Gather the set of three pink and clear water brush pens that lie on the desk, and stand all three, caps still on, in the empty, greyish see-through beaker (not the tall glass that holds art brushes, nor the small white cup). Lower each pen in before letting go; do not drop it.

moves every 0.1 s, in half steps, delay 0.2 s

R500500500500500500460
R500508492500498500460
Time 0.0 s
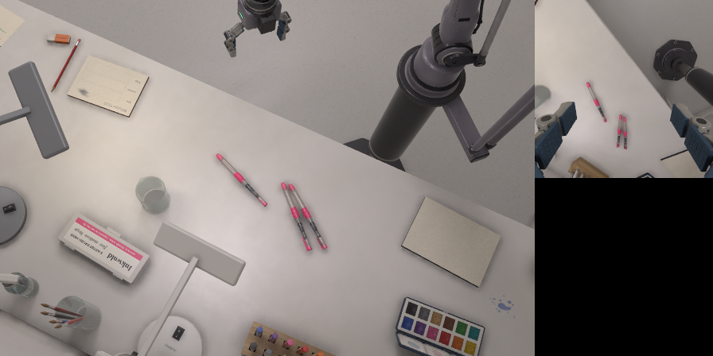C571 R510772417498600493591505541106

R499518480502492500460
R497530466506474500460
R495538456512450502470
R497542454516432502500
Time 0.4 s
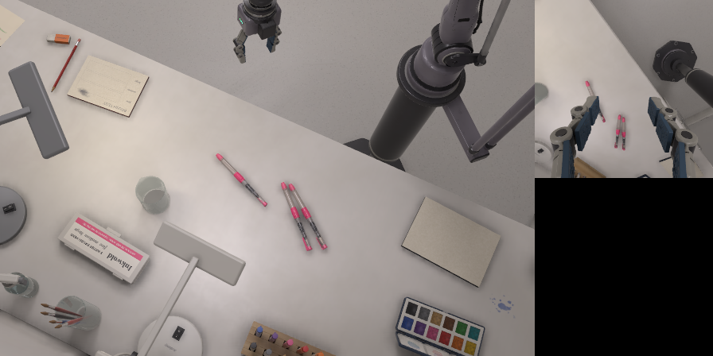C571 R510774414498600494589504545058

R497540456518422500500
R497536460520416497500
R497536460520416495500
R497538458520416493500
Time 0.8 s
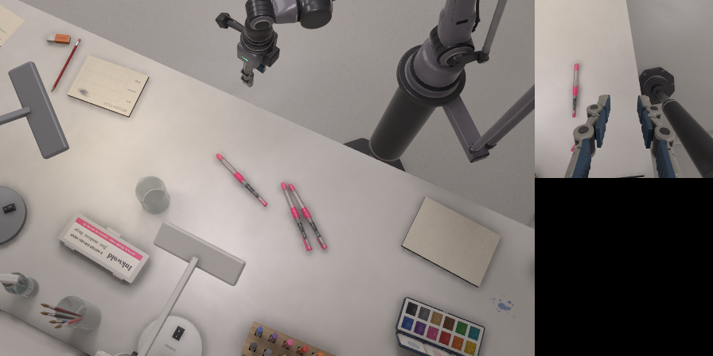C571 R509783404498600505555497583034

R495538458520416493500
R495536460522416493500
R497536460524416491500
R497536458524416489500
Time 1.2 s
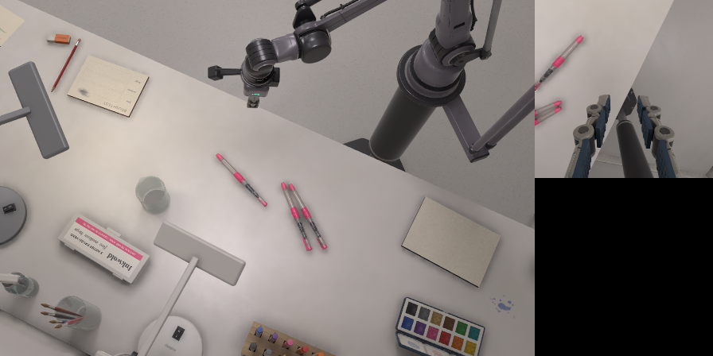C571 R508791396494598518495481598034

R495536458524418487500
R495538458526418485500
R497538458528418485500
R497538458528420483500
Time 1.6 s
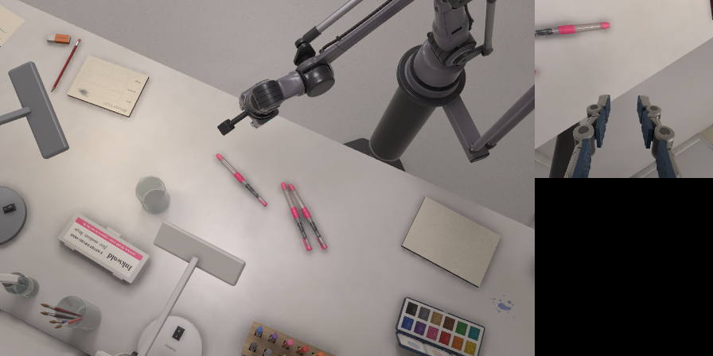C571 R508799387487594530438468572034

R495536458530422483500
R495536458532422483500
R497538458534422481500
R497538458536422481500
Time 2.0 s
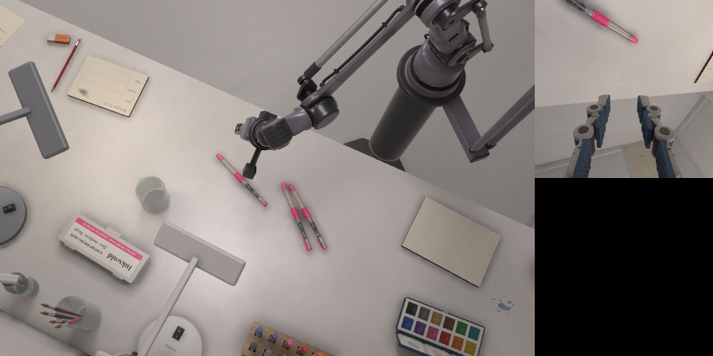C571 R506808378477589540407468516034

R495538458536424481500
R495542454536430481500
R495546450534438483500
R495542454524456487500
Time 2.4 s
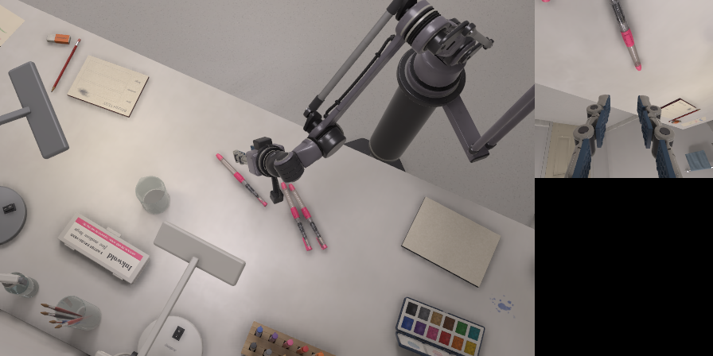C571 R506816369464582545411485456034

R497534462512478494500
R497522478
R500510490
R500502498500500500500
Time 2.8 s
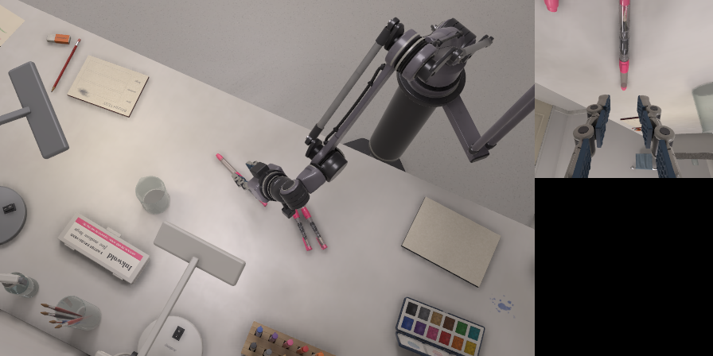C571 R505824359457577547426500433034

hold
hold
R504508498
R510520496
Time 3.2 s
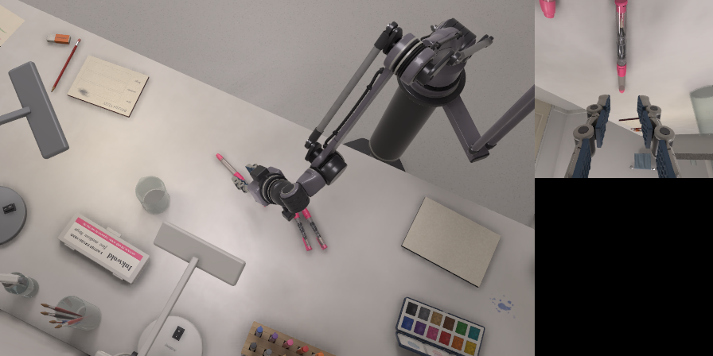C571 R505825359457577547426500433034

R514540492
R516556490498498500500
R512558492
R506546496
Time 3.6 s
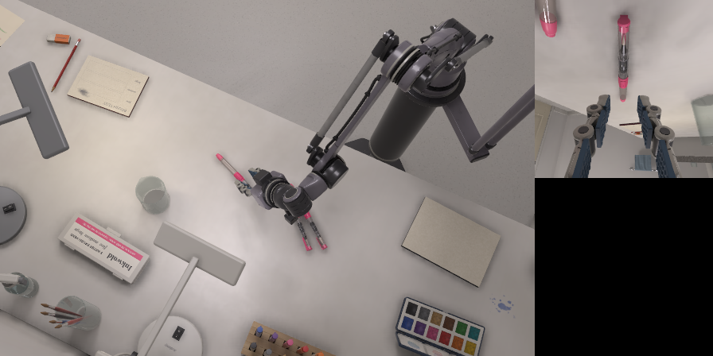C571 R507831358457577547426500432034

R502532498
R502520500
R500510500
R500504500
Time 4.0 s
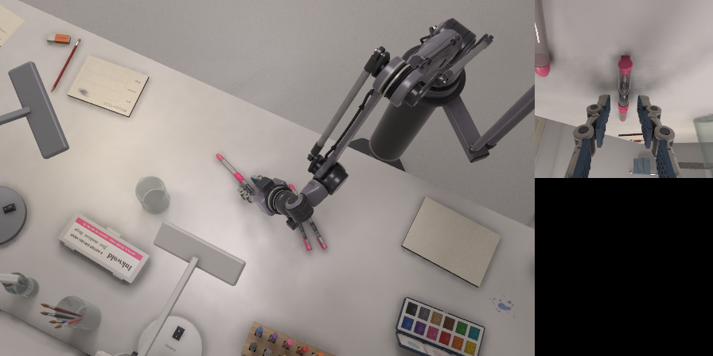C571 R508840357457577546427499432034

hold
R500500500
R500500500500500500466
hold
hold
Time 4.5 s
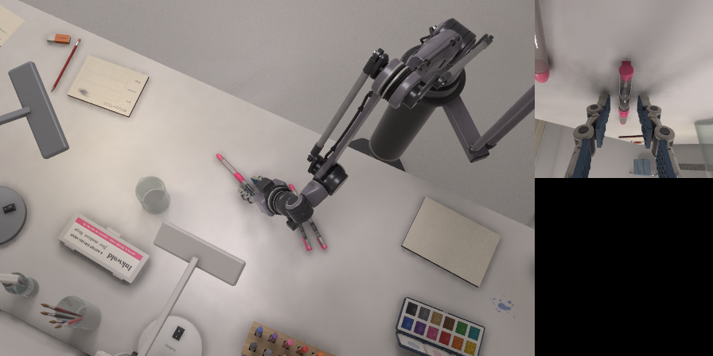C571 R508841357457578546427500432034

hold
hold
R498488500
R494470500
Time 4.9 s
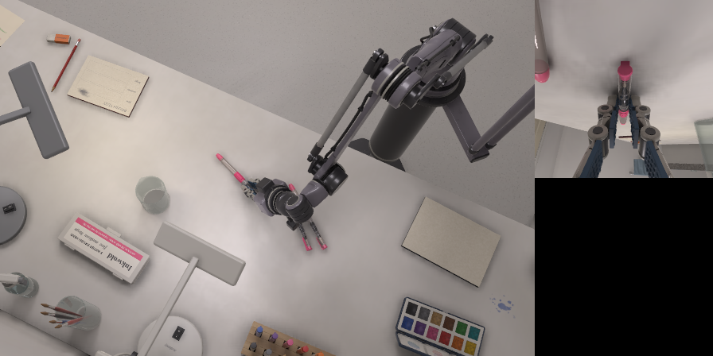C571 R508841357457578546427500432012

R488442498496504500500
R484416498490508502500
R480400497478520507500
R474398497464534511500
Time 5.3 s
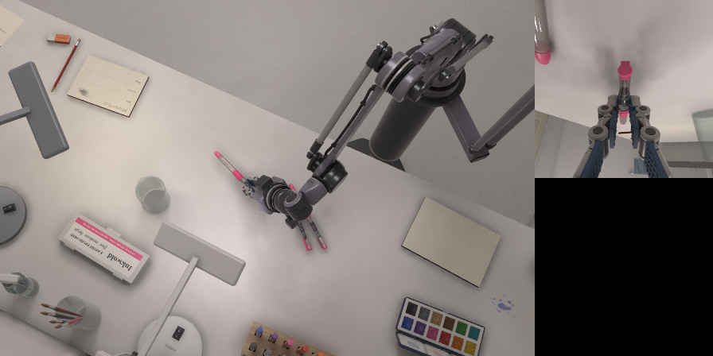C571 R507834357457578546426499433012

R468400495454542513500
R462404493450546513500
R452410491450550511500
R442416491450552509500
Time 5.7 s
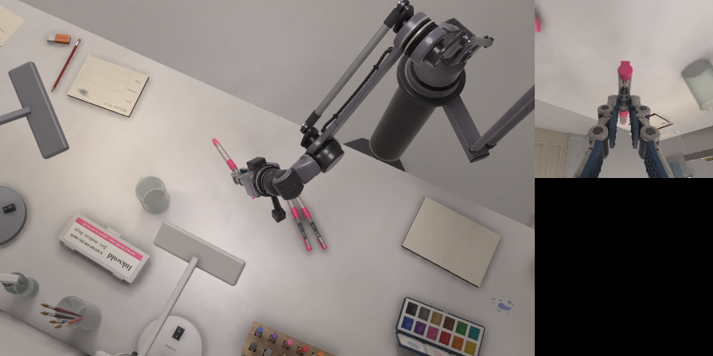C571 R501813356461585535414480454012

R432424492450554509500
R422434490450554509500
R414448488450554507500
R408460486450556505500
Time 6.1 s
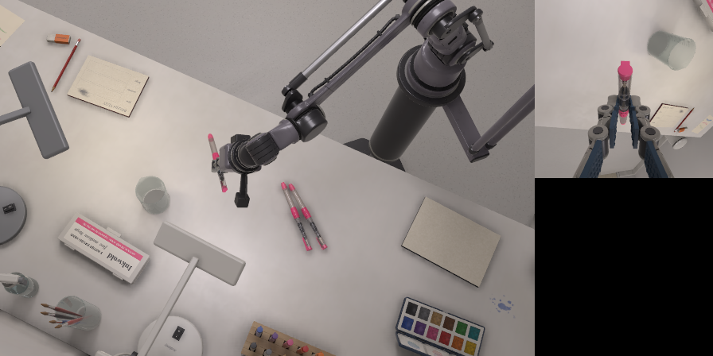C571 R489794354465592516406465500012

R404470486450556505500
R402478487450556505500
R400486487450558503500
R398492487450558501500
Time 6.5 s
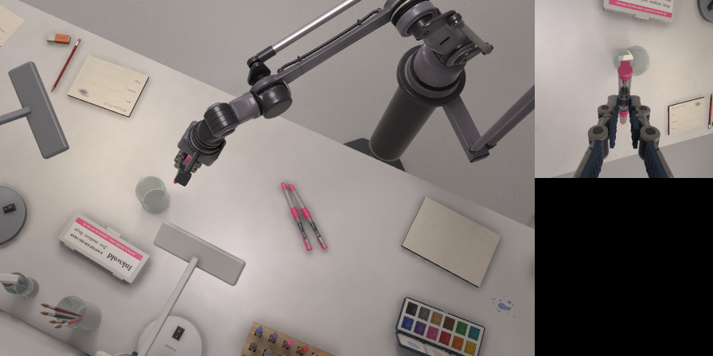C571 R470785351465593497419471550012

R398502487454552499500
R400512487460544499500
R416518488472530501500
R438520492486516502500
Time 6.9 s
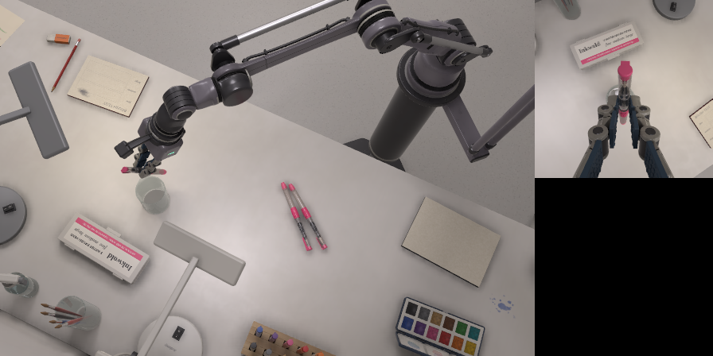C571 R449782349459589480448495585012

R466518493
R486510496
R496504500500500500500
hold
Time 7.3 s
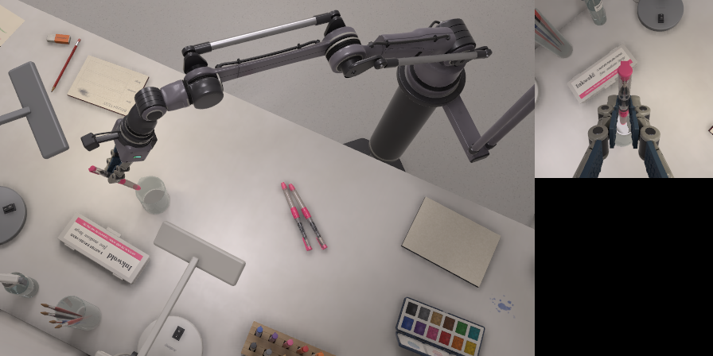C571 R435786347456586475461507592012

hold
R502502498
R504512498
R510526498
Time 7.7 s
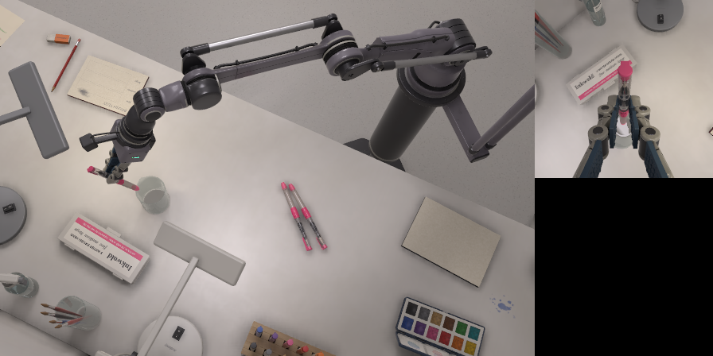C571 R435786347456586475461507592012

R518546502
R524562503
R526568505
R528568505
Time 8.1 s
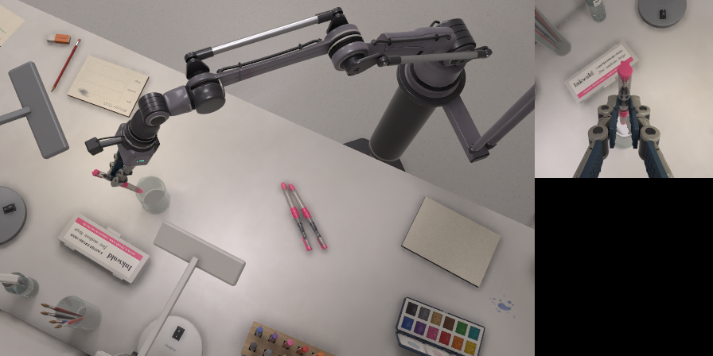C571 R437792347456586475461507592012

R524562505
R520552503
R516538504
R512528502
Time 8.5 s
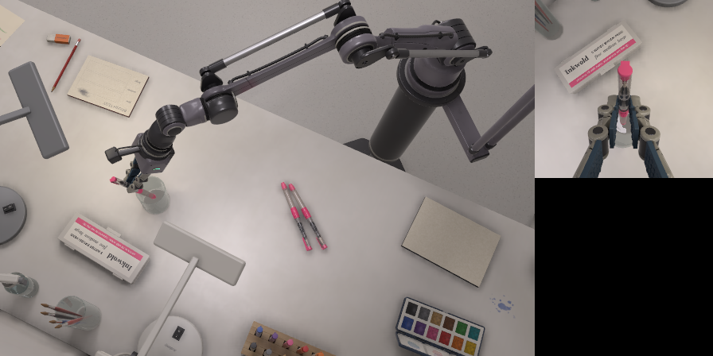C571 R442806348455586475461507592012

R508520502
R504514500
hold
hold
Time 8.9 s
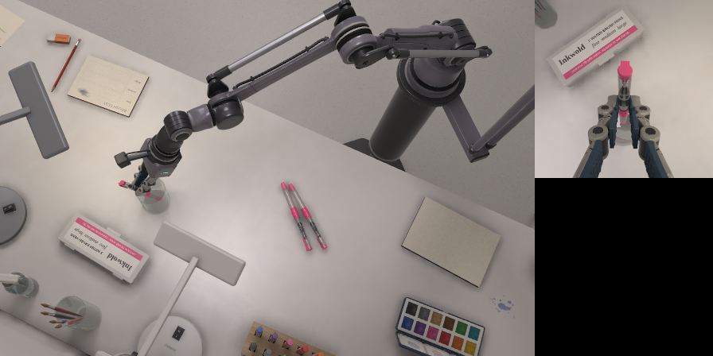C571 R445813348456586475461507592012

hold
R500500500500500500510
R500500502500500500508
hold
hold
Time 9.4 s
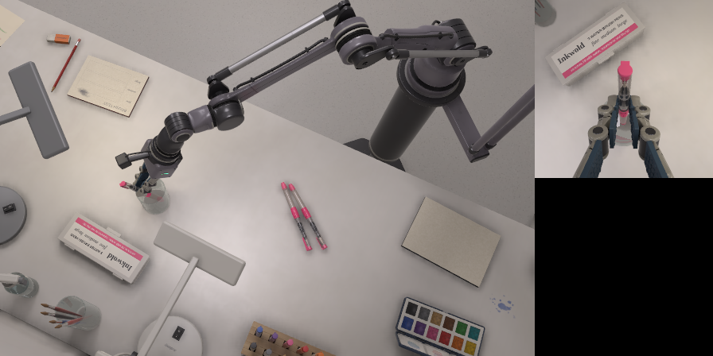C571 R445814348456586475461507592012

R506492502
R516478504
R538466503502496498500
R568460502510488498500
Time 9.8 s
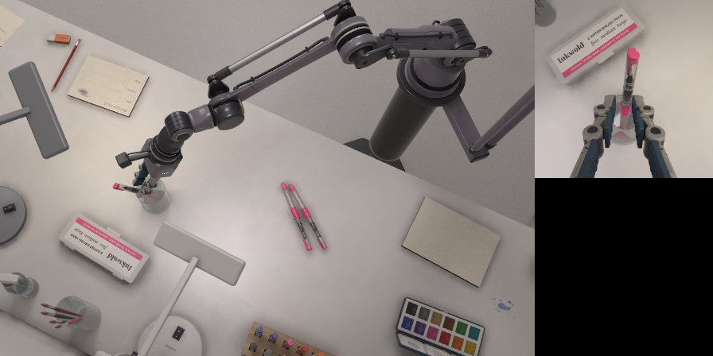C571 R445813349456586475461507592020

R590470496520476495500
R602488489532460491500
R604502483540450489500
R602512481544446489500
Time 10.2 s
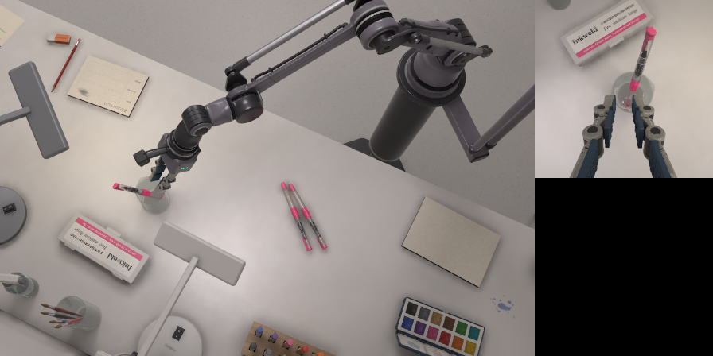C571 R459806349460589477453501588020

R600516479546444487500
R602516481546446487500
R602516481544446487500
R602516479544446489500
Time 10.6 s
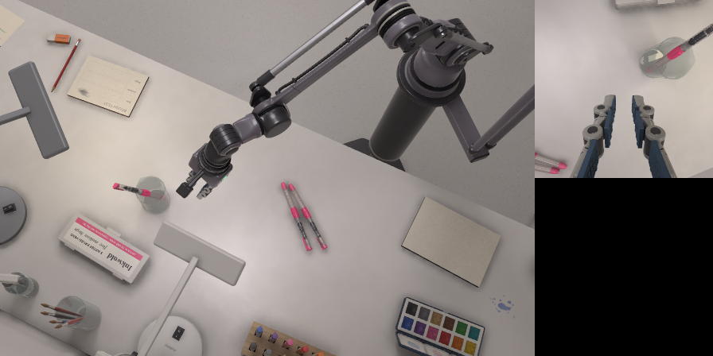C571 R480808345473596493423483561020

R602518479544448489500
R602516479544450487500
R602516479546452487500
R602518479546452489500
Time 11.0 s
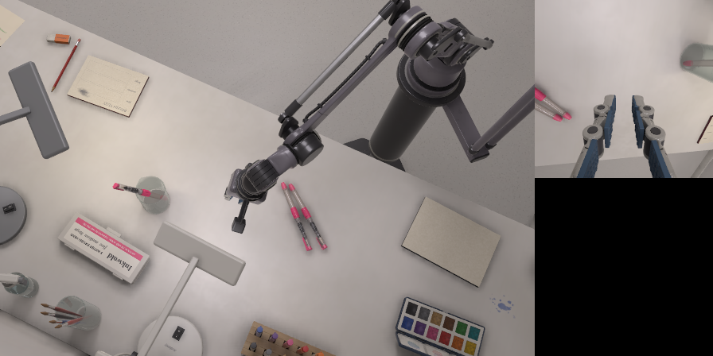C571 R503811341479597515405476519020

R602522479544454489500
R602524481544458489500
R600530481540464489500
R596538482532470491500
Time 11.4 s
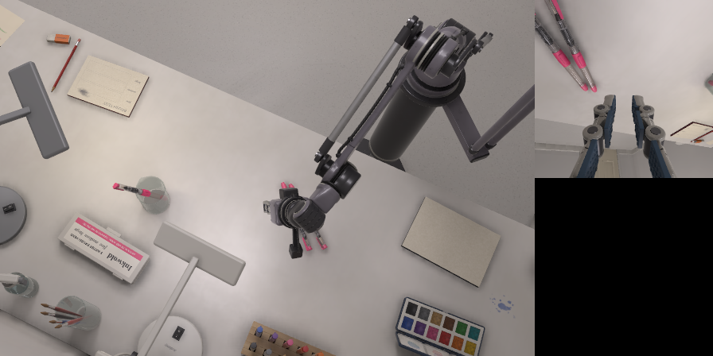C571 R524815337477590538404485478020

R580540484522480493500
R556534489512492496500
R530522493
R512510498
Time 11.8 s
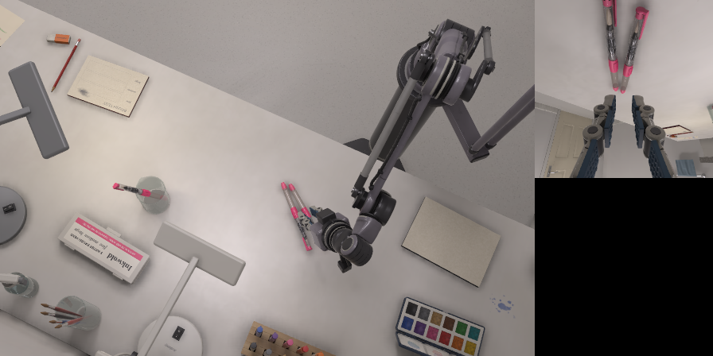C571 R544822333471580553411499454020

hold
hold
hold
R500514500
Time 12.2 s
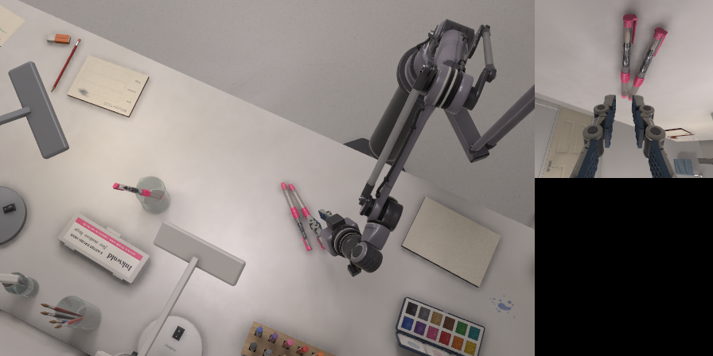C571 R548825332472579554411500454020

R500530500
R498548500
R498558498
R500552500
R500540500
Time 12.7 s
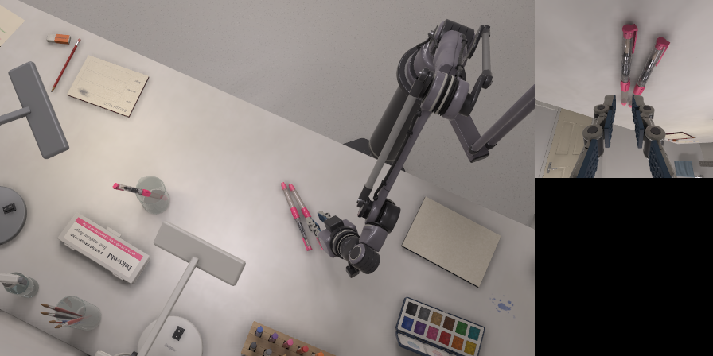C571 R548831332472579554411500454020

R500526500
R500514500
R500506500
hold
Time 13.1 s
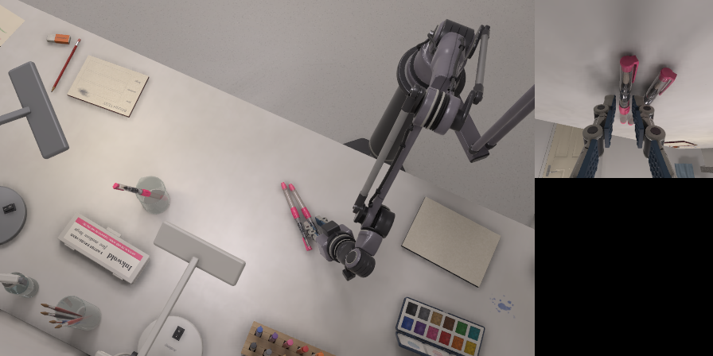C571 R548840332472579554411500454020

hold
hold
R500500500500502500480
hold
hold
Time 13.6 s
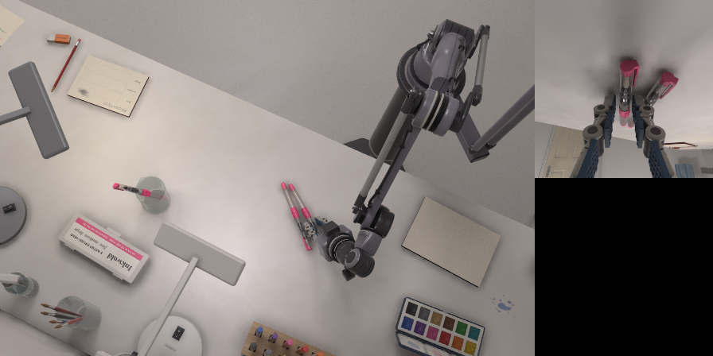C571 R548841332472579554411500454020

hold
R498490500
R494472500
R486446502498500500500
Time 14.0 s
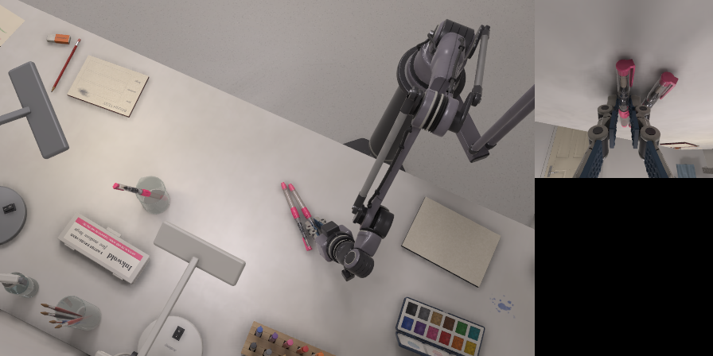C571 R548841332473579555411500455012

R478420505494502502500
R470402507488510504500
R464396507478518507500
R454398509470526507500
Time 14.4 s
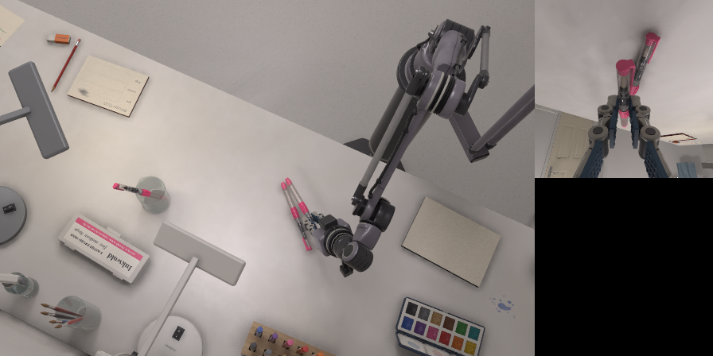C571 R545827333473581552410498456012

R446402509464530509500
R436410512460532511500
R424418512460534511500
R414430514460536511500
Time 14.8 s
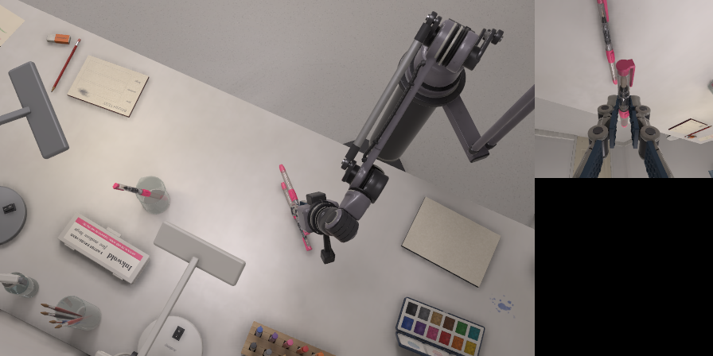C571 R534805334477590538404485477012

R406440516460538511500
R400452519460540511500
R396462519462540511500
R394472519462540513500
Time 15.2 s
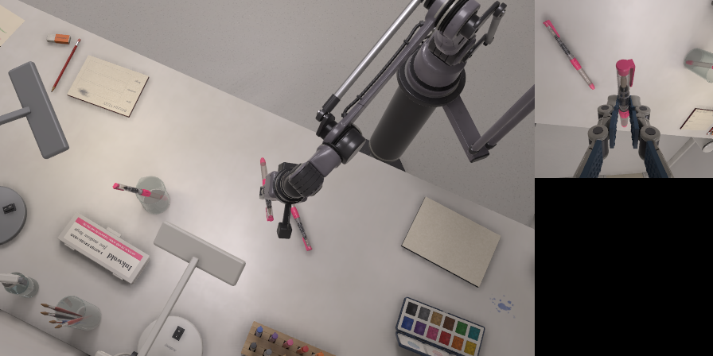C571 R515791338478596516403476510012

R390480519460542513500
R391482521460542513500
R391482521460542513500
R390486519460544513500
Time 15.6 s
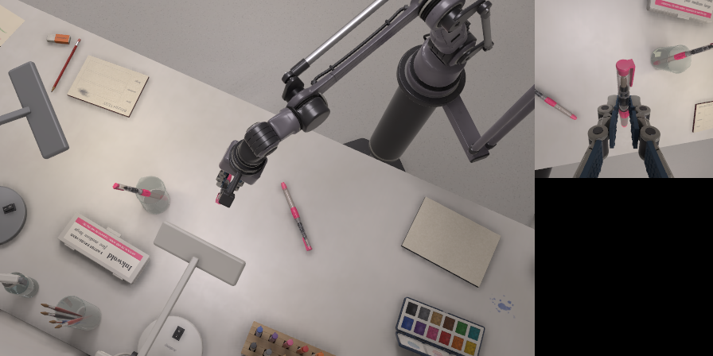C571 R492785342472596496414477546012

R388488519460544513500
R391492521460544513500
R391496521460544513500
R390504519464538513500
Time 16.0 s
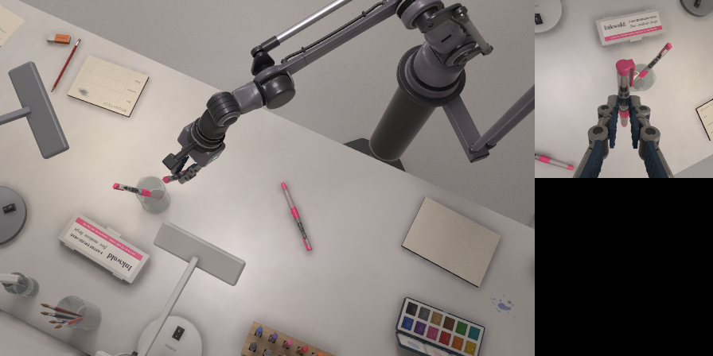C571 R469781346459589480436488576012

R394514519472530511500
R410520516482520506500
R436522512492510504500
R464518505
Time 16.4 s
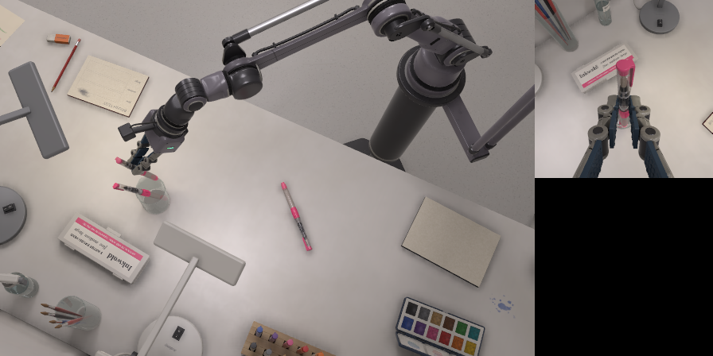C571 R446783351447580472459504591012

R486510502
R498504500
R502502500500500500500
hold
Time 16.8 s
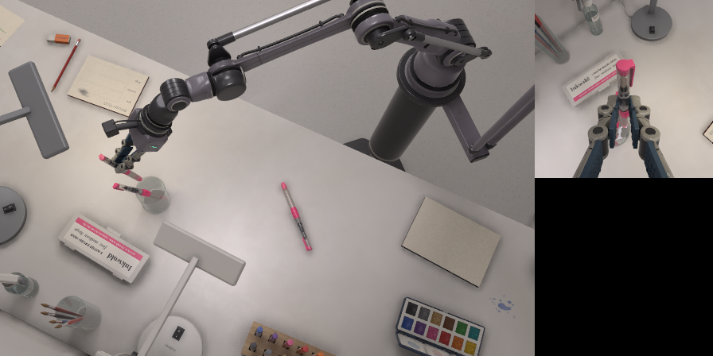C571 R439785352445579472461505592012

hold
hold
R502512500498502498500
R506528500496504498500
R512548502
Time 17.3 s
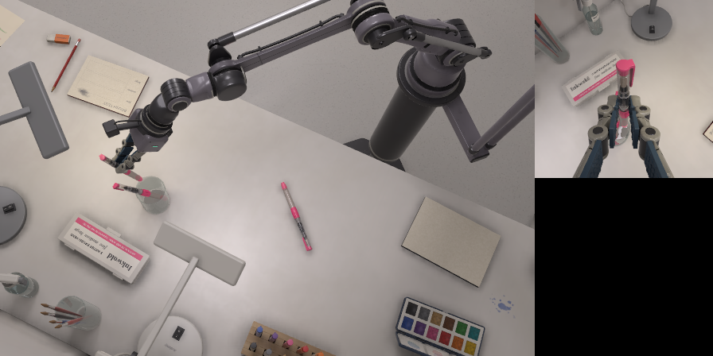C571 R439786352445579472461505592012

R516562504500502500500
R518570504
R520570503
R518562504
